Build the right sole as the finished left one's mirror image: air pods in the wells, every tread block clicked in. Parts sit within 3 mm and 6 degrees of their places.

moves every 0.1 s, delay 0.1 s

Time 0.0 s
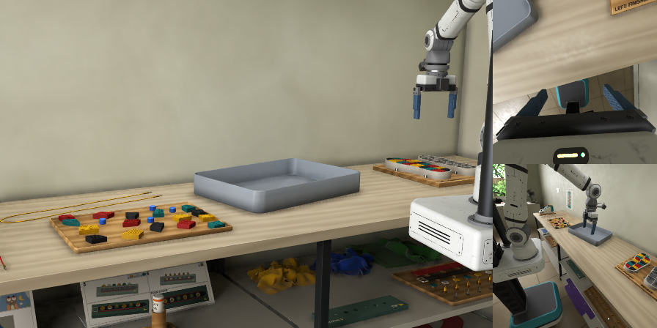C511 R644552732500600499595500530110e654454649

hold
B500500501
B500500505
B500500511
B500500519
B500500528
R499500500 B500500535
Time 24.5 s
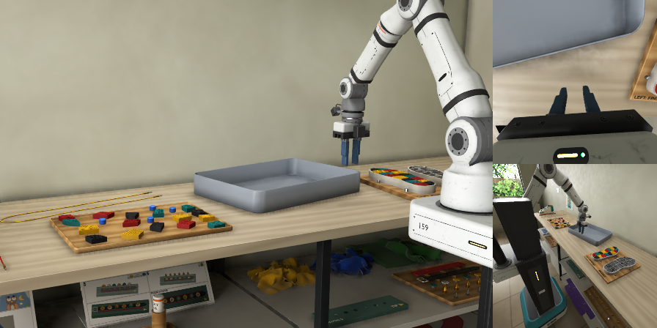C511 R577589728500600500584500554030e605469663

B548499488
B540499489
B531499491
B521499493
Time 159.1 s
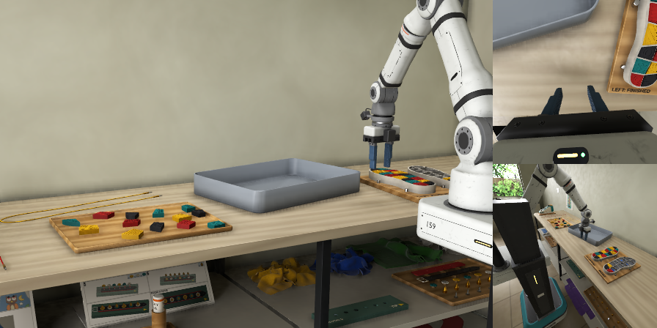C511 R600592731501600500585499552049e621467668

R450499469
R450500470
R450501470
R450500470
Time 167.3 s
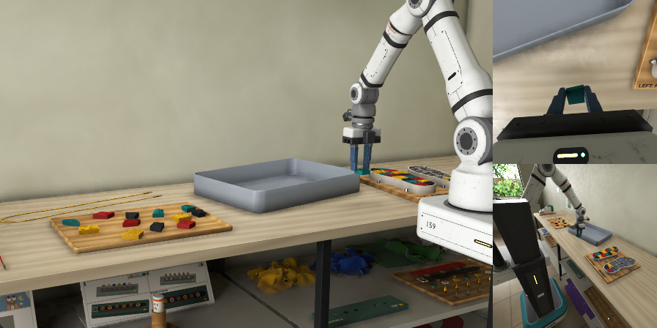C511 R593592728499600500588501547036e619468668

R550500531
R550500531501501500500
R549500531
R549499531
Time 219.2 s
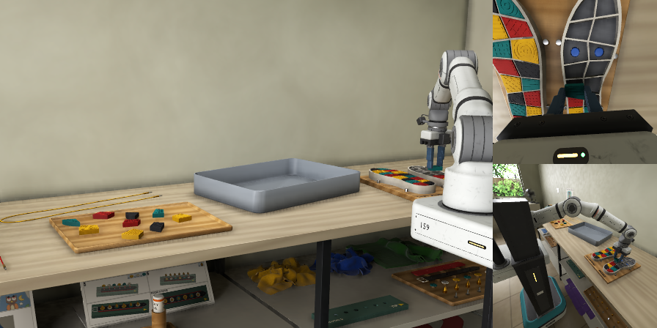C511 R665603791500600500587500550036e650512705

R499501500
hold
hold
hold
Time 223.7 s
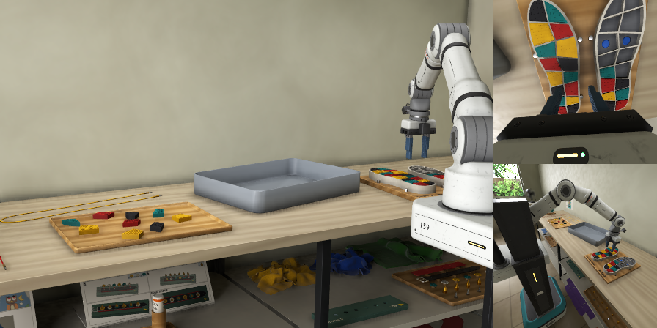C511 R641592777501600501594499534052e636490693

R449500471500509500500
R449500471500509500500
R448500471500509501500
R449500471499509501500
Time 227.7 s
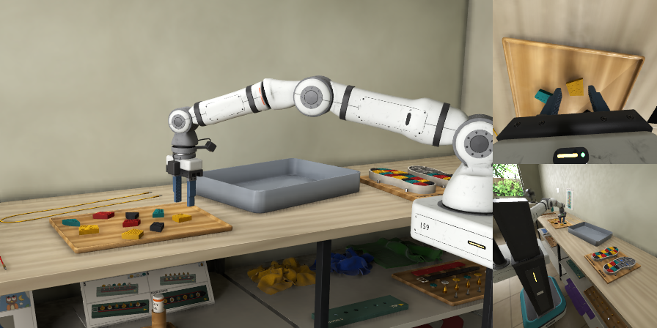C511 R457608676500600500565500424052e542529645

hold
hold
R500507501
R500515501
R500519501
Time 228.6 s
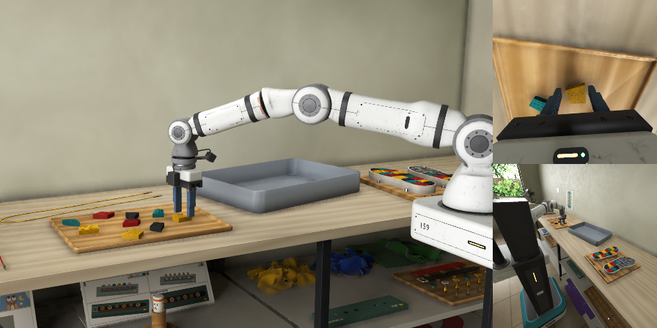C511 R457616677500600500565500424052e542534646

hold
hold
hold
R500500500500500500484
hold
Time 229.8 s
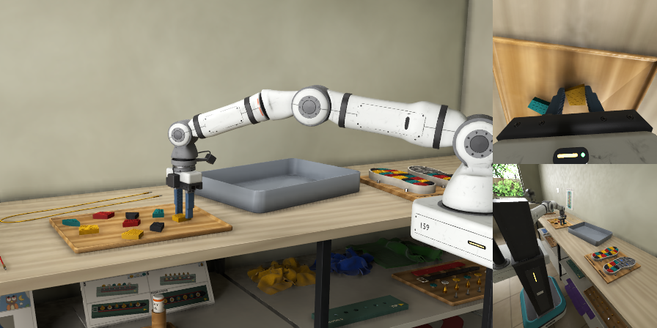C511 R457617677500600500565500424039e542535646

R501490500
R503478501
R507464504500498500500
R513458507500496500500
R524457514500494500500
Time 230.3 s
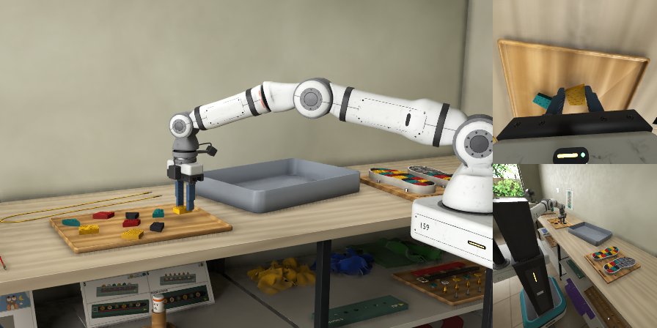C511 R459607678500600500567500425039e544523646

R535462519500493500500
R543472525500493500500
R547483527500493500500
R550493529500493499500
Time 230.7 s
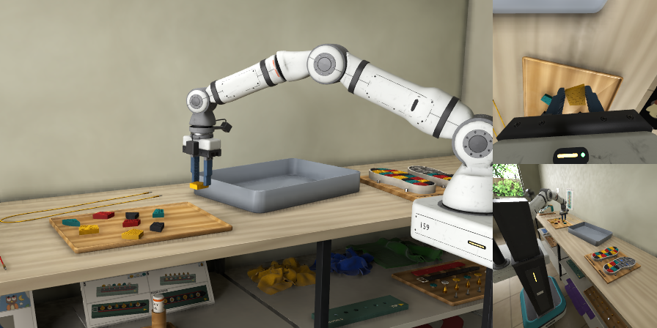C511 R471594684499600500573501431039e552506649

R551497529500493499500
R551499530500492499500
R550499529500492500500
R550500529500493500500
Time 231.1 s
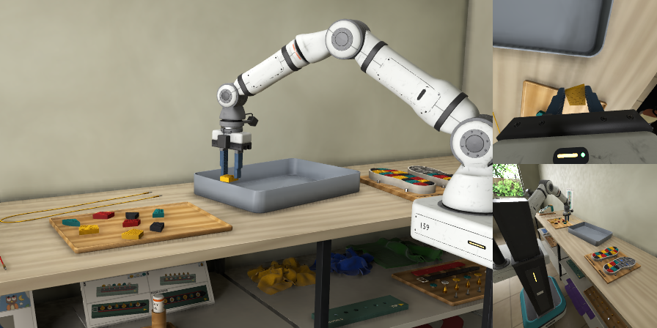C511 R492592696500600500580500439039e564492654

R550500529501493499500
R551500530501493499500
R551499530500493499500
R551499529500493500500
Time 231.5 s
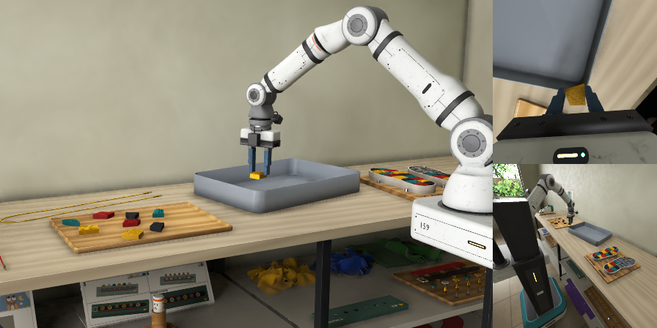C511 R513592708500600500586500448039e575484659

R550500529500492500500
R550500529500492499500
R551500530500493499500
R551500530501493500500
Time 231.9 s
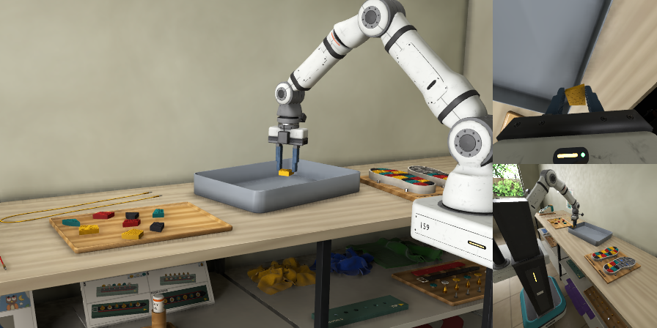C511 R534592719500600500591500458039e586480664

R551500529501493500500
R550499529500493499500
R550499529500493499500
R551500529500492499500
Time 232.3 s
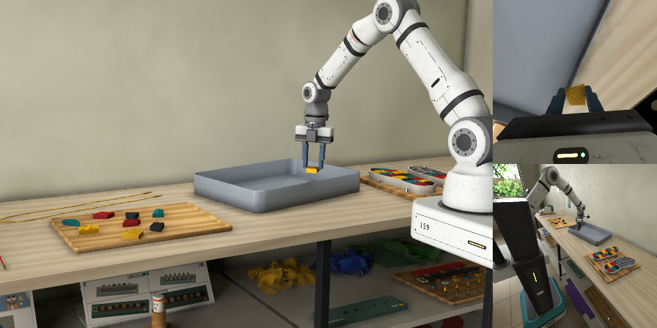C511 R555592731499600500594501467039e597477669

R551500529501492500500
R550500529501493500500
R550500529500493499500
R551500529500493499500
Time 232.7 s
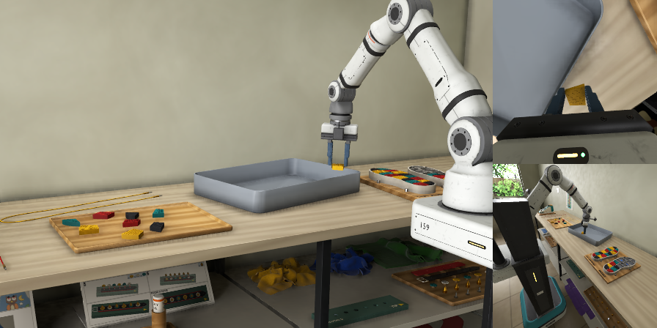C511 R578592744499600500598501479039e609477677

R551500530500493499500
R551499530501493500500
R551500529501492499500
R550500529500492499500
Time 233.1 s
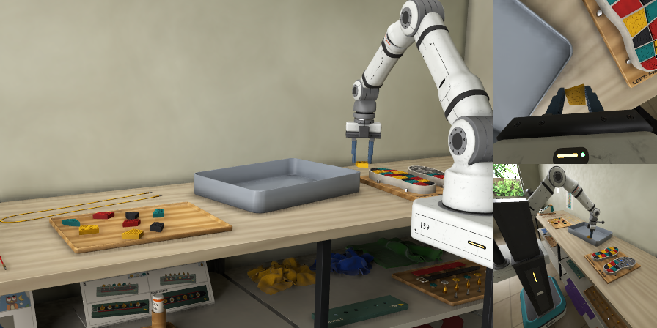C511 R599592756499600500599501489039e619480683

R550500529500493499500
R550500529500493500500
R551500529501493500500
R551500529501493500500
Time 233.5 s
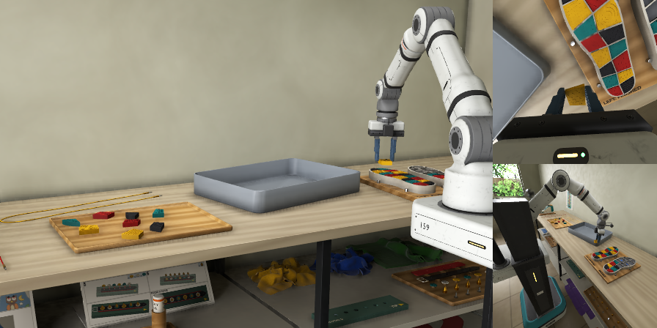C511 R618592766500600500600500499039e626484688

R551500530500493499500
R550499530500492499500
R550500529500492499500
R550500529501493500500
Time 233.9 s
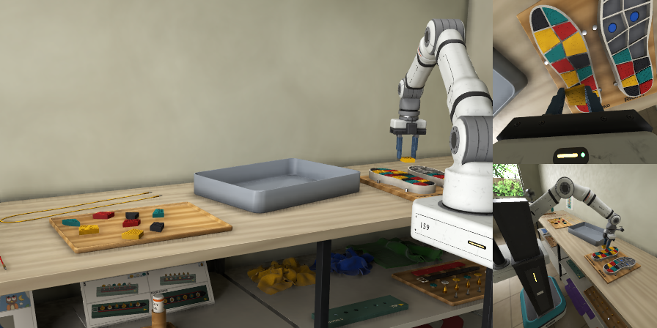C511 R641592780500600500599500511039e639495697

R550502529501493500500
R550506529501493500500
R548510527500493499500
R540516523500493499500
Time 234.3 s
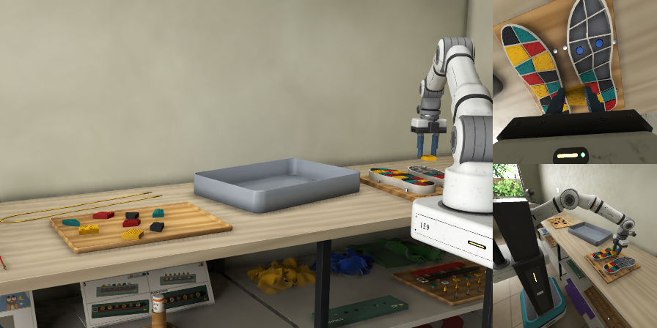C511 R659593790499600500598501520039e647506702

R530520517501493499500
R517521511501494500500
R509517506501496500500
R503513502500497500500
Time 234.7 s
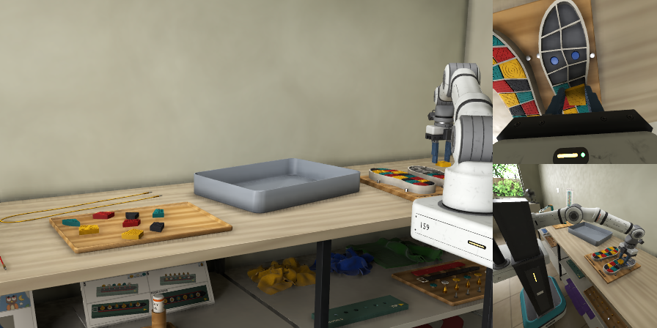C511 R673602798500600500595500530039e654524708

R501507501
R500503500
hold
hold
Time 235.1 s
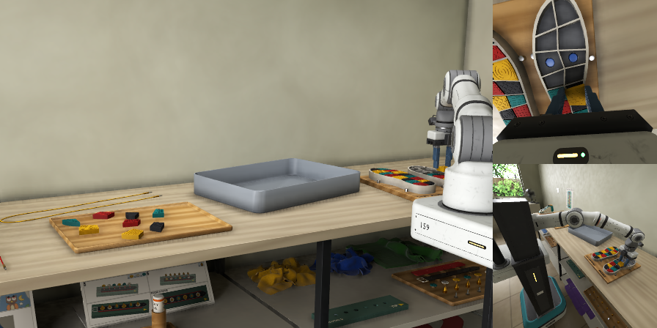C511 R674604798500600500595500532039e655526709

hold
hold
R499503500
R499505500
R499507500
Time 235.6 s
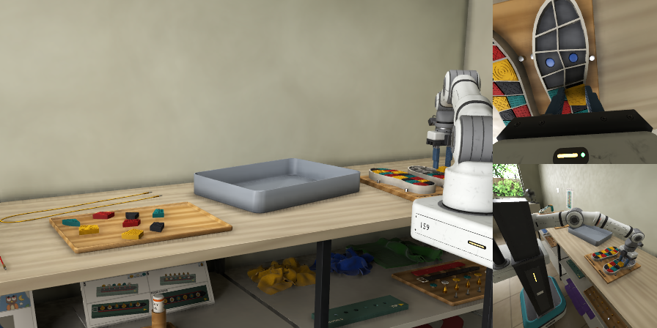C511 R674605798500600500595500532039e655526709

R499506500
R499506500
R500506500500501500505
R500504500
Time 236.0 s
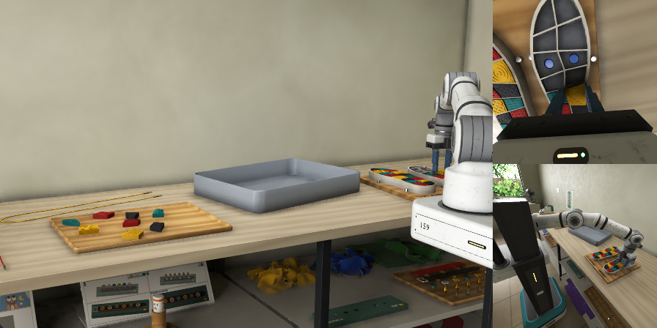C511 R673608798500600500595500531039e654528709

hold
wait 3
R500500500500500500510
R500500499500500500507
hold
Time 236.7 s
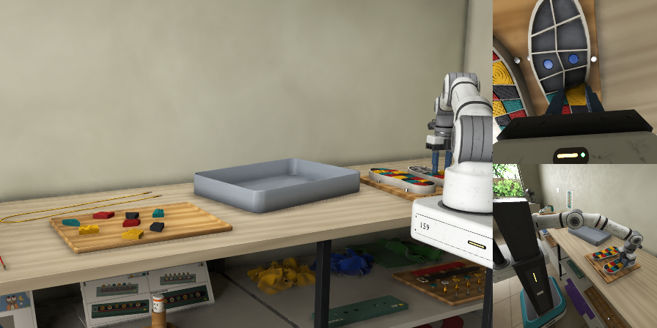C511 R673608798500600500595500531039e655528709

hold
R501499498
R503497493
R503496490
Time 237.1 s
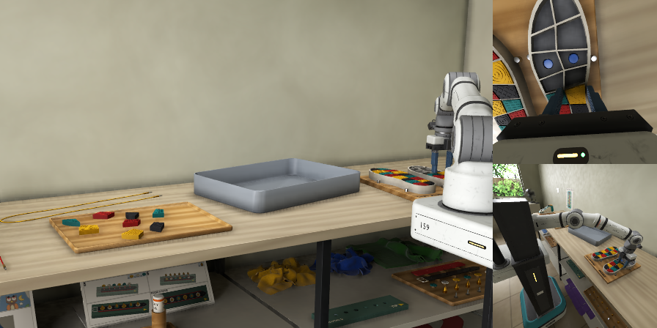C511 R674608798500600500595500531046e655527709

hold
R500500498
hold
hold
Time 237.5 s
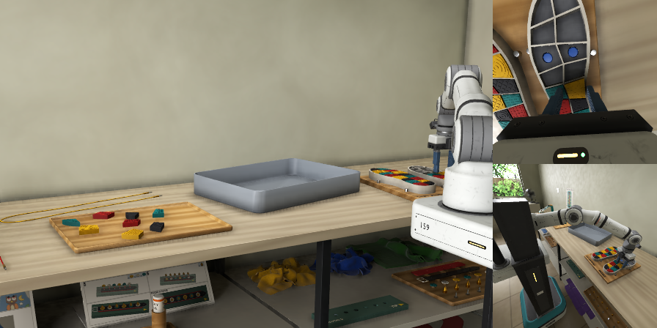C511 R674608795500600500595500531046e655523708

R501499500500500500467
R502500501
R502503501
R501506500
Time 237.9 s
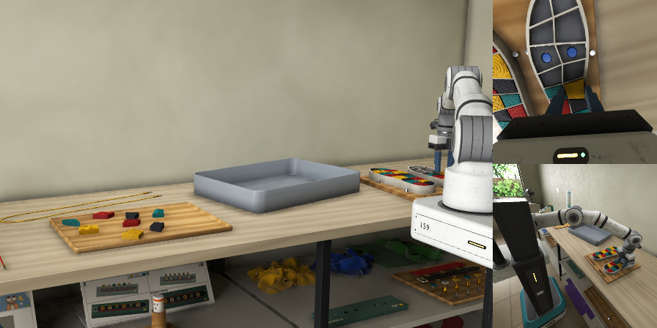C511 R675608795500600500595500531035e655523708

R500510500
R498515499
R497515499
R498515499
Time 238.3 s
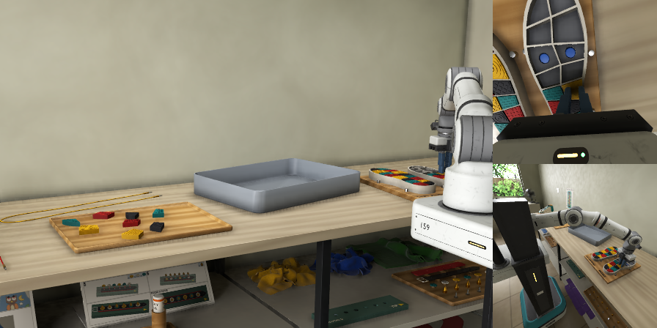C511 R675609796500600501595500531014e656524708

hold
hold
R497505499499500500529
R495493497
R490477494
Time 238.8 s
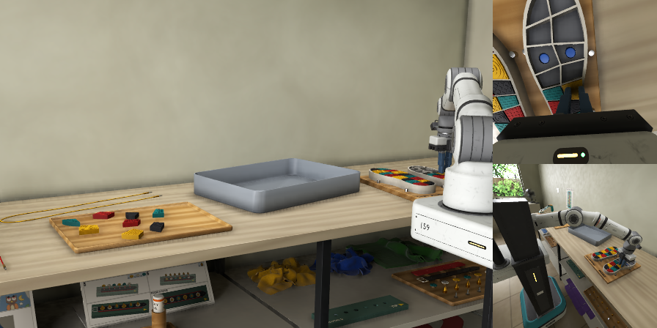C511 R675608795500600499595500531013e655523708

R484462490501501500500
R476464484501503500500
R469473480500503501500
R464483477500503501500
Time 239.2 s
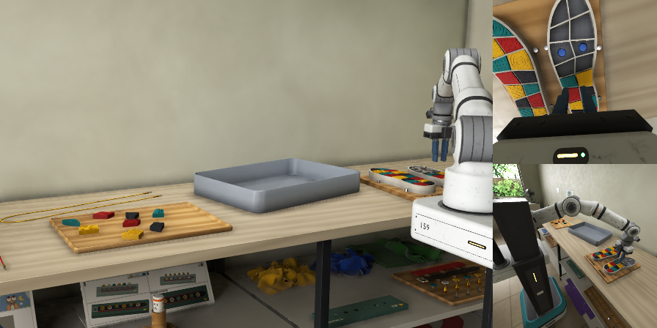C511 R666595790500600500596500528032e650506702

R465490477500503500500
R476496484
hold
hold
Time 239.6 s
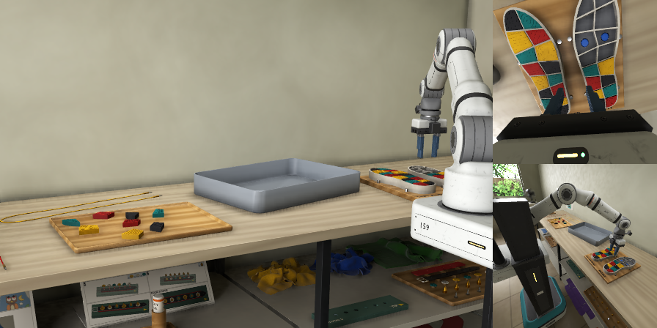C511 R656592783500600501597499526043e645497698

hold
B501500500
B509500500
B522500500
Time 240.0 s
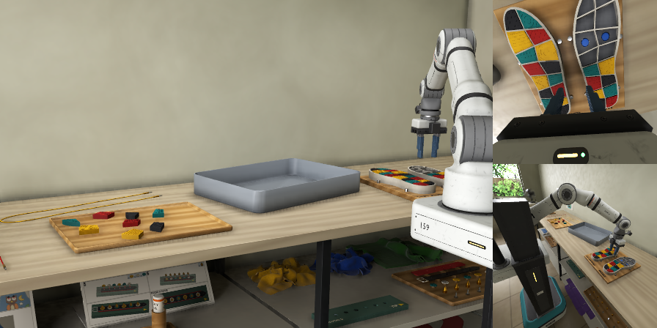C511 R655593783500600500597500526043e644497697

B534500499
B538500499
B533500499
B521500499
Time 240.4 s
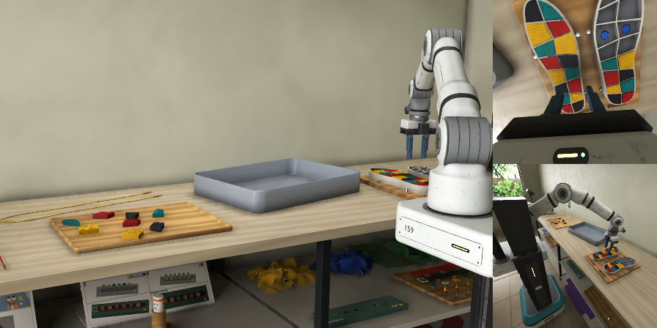C511 R643592777500600500597500526043e634497692

hold
hold
hold
hold
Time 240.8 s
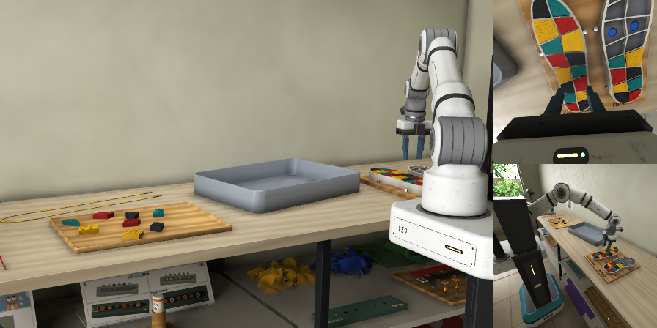C511 R641592775500600500597500526043e630497690

hold
hold
R491500494 B500500500
R481499488
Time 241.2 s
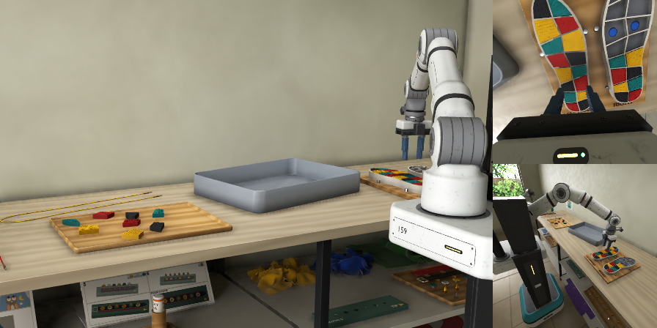C511 R640593774500600500597500526043e629497689

R469499480
R462500475500501500500
R456500471500502500500
R452499469500502500500
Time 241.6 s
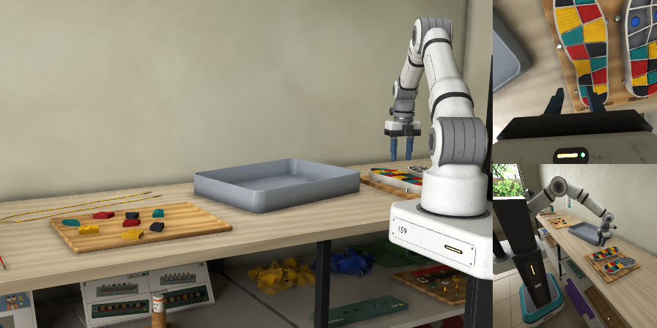C511 R627592767500600501597500525043e624490685

R451499469500502501500
R451500469499502501500
R451500468499502500500
R451500468499502500500
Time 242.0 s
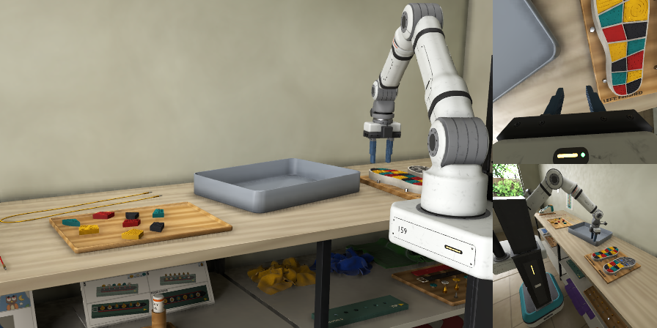C511 R607592754500600500598500522043e615482678

R451500468500502500500
R452500468500502501500
R451500468500502501500
R451500468499502501500
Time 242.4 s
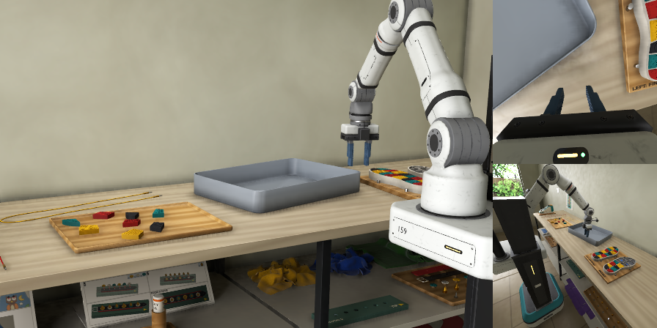C511 R587592741500600501598500519043e605476670

R451500468499502500500
R451500469500502500500
R451499468500502500500
R451499468500502501500
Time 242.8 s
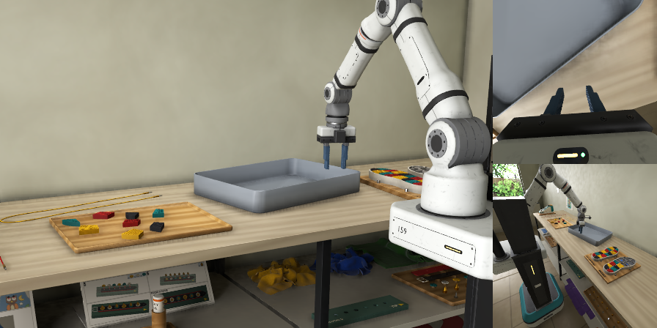C511 R567592729501600501599499516043e596473664

R452500468499502501500
R451500469499502501500
R451500469499502500500
R451500468500502500500
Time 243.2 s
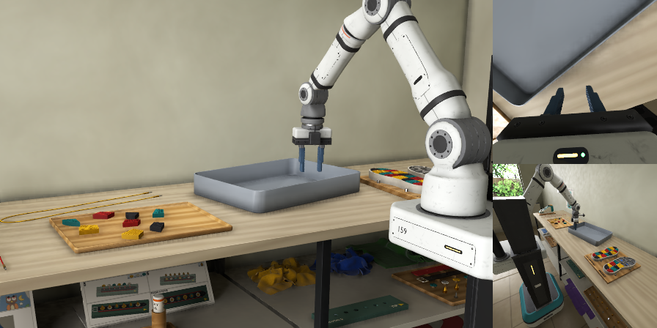C511 R544592714500600500599500513043e584472656

R451500468500502501500
R451500468500502501500
R452500468499502500500
R451500468499502500500
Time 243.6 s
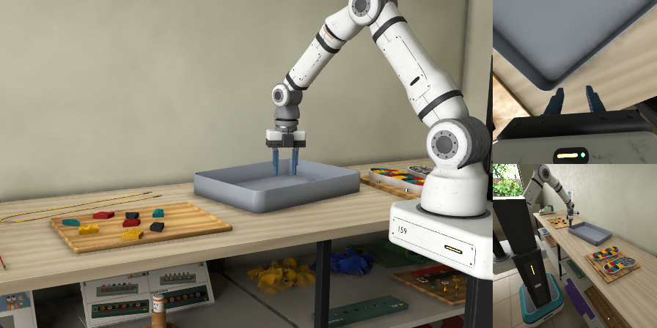C511 R526592703500600501600500510043e577473651

R451500468
R452500468500502501500
R451500468500502501500
R451500468500502501500
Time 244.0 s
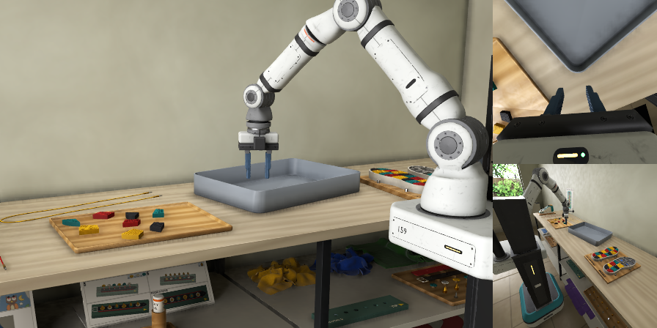C511 R503592688500600501600500507043e564478644

R451500468499502500500
R452500469499502500500
R452500469500502501500
R452500468500502501500
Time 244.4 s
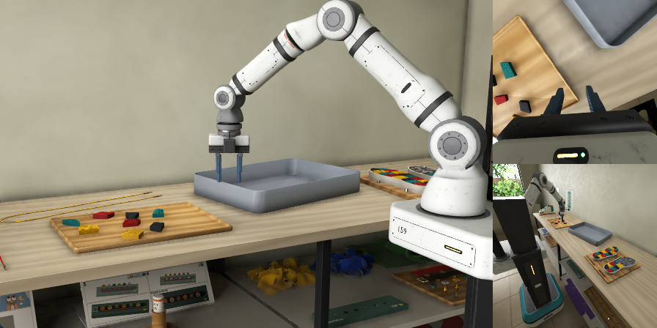C511 R486592677501600500600499504043e556482640

R451499467
R451500468499502500500
R451502469500502501500
R452504469500502501500
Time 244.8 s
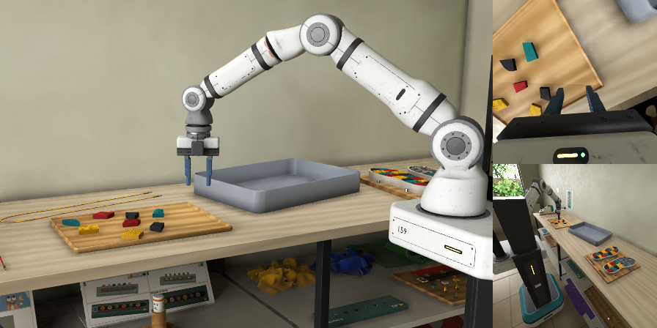C511 R463593663500600500600500501043e542494633

R453510469500502501500
R456518471499502500500
R466525477500502500500
R477527485500502501500
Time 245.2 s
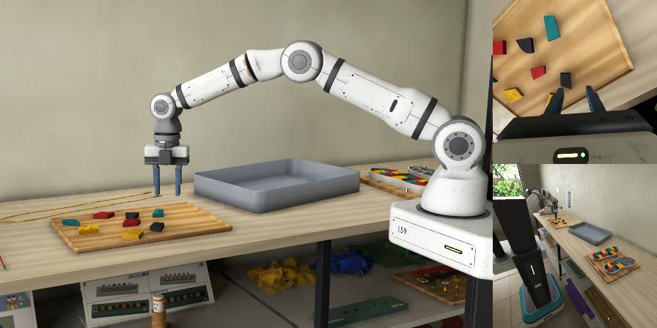C511 R445599651501600500600499498043e531512628

R487524492
R494520497500501501500
R498514499
R500508499
